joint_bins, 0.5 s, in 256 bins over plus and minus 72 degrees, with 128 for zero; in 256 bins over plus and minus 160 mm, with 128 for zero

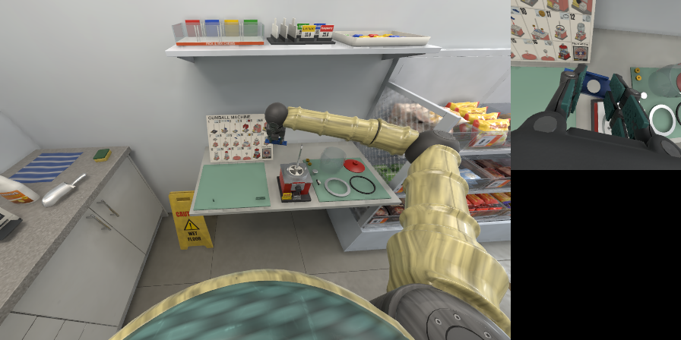R joints 89 55 93 113 54 88 84, 810 -296 285, 54 -26 -80, -44 -90 -1, 39. Torso joints 768. Base. Head -14 44. Camera 130 -20 761, 70 -17 -70, -24 -97 0

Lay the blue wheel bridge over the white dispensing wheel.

133 155 135 149 140 120 102 63 128 128 128 128 128 128
